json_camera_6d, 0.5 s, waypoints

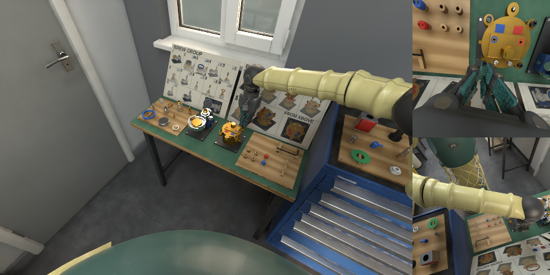R 184 -76 917, 0 68 73, -75 -49 45, 9. Camera 1472, 0 -67 -74
{"arm": {"position": [0.184, -0.076, 0.917], "rotation": [-0.664, 0.548, -0.509, -0.748, -0.490, 0.449], "gripper": 0.009}}

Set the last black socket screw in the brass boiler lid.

{"arm": {"position": [0.189, -0.069, 0.912], "rotation": [-0.933, 0.268, -0.242, -0.361, -0.690, 0.628], "gripper": 0.000}}
